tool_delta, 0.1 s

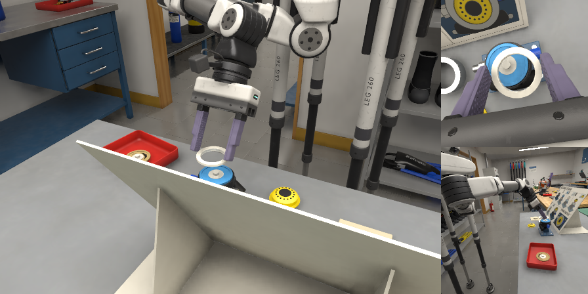R -24 336 528, -27 84 -47, -86 1 50, 60. Camera 462, -1 53 85, 100 3 0

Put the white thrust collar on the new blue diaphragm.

R506487514501500499495
